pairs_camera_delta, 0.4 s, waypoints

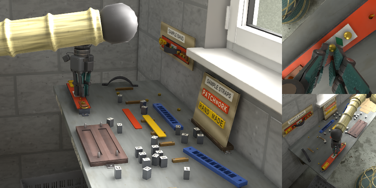R -236 -12 1776, -5 95 31, 64 -20 74, 12. Camera 612, 4 -95 -32

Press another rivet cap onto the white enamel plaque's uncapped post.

position x=+0 y=+7 z=+2 rotation rx=-0.1 ry=+0.1 rz=-0.4 grip=-12
